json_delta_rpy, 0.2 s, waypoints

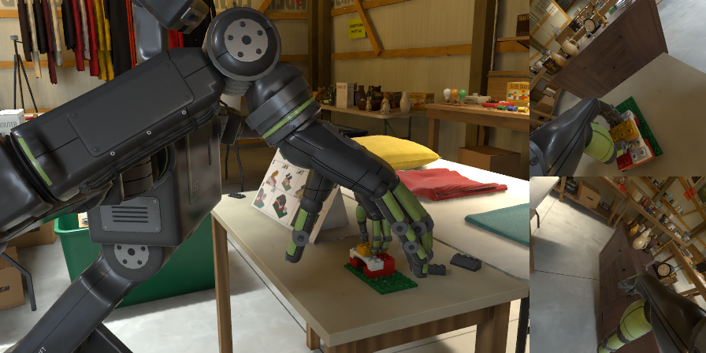R 376 -398 310, 0 0 -100, 100 0 0, 96, tips 15 -12 123, 21 106 124, 4 106 125, -13 107 122, -28 104 102. L 429 242 68, 1 0 -100, -55 83 -1, 26, tips 15 -26 124, 24 -66 125, 6 -68 124, -10 -43 56, -22 -42 51. Base. Camera 369 -844 496, -17 96 -23, 99 17 -3

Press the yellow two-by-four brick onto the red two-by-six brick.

{"left": {"position": {"x": 0.7, "y": 0.4, "z": -5.5}, "grip": 0.11, "thumb": {"thumb_x": 4.7, "thumb_y": -32.0, "thumb_z": -12.0}, "index": {"index_x": -2.3, "index_y": 16.5, "index_z": -5.2}, "middle": {"middle_x": -0.6, "middle_y": 14.7, "middle_z": -5.9}, "ring": {"ring_x": -0.1, "ring_y": -0.3, "ring_z": -0.5}, "little": {"little_x": 0.4, "little_y": 0.0, "little_z": 0.0}}, "base": {"forward": -0.1, "left": 0.1, "turn_left": 0.0}}
